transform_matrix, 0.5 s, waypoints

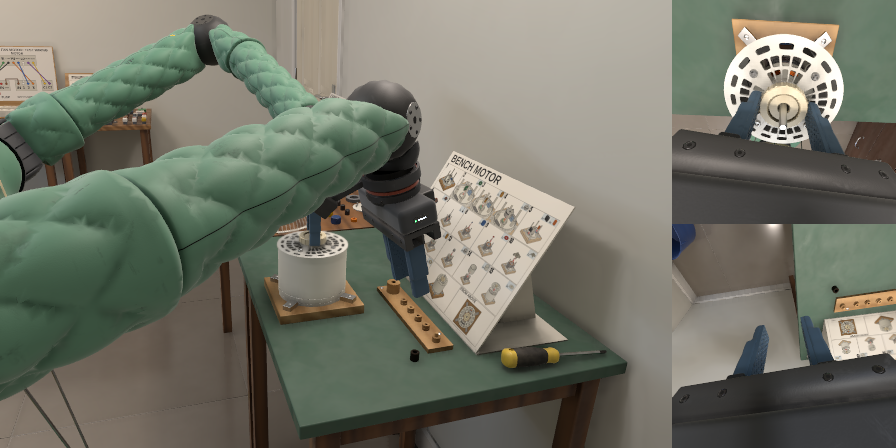R 745 -373 239, 26 5 -96, -18 98 1, 40. L 695 23 147, 1 0 -100, -10 -100 0, 53. Camera 512 -947 540, 21 91 -35, 98 -22 3
right matrix: -0.949 -0.178 0.259 0.745 -0.170 0.984 0.053 -0.373 -0.264 0.007 -0.964 0.239; gripper: 0.040
left matrix: 0.995 -0.097 0.005 0.695 -0.097 -0.995 0.001 0.023 0.005 -0.002 -1.000 0.147; gripper: 0.053

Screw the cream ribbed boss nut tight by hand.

right matrix: -0.949 -0.178 0.259 0.745 -0.171 0.984 0.052 -0.373 -0.264 0.006 -0.964 0.240
left matrix: 0.343 -0.939 0.001 0.694 -0.939 -0.343 0.003 0.024 -0.002 -0.002 -1.000 0.147; gripper: 0.043
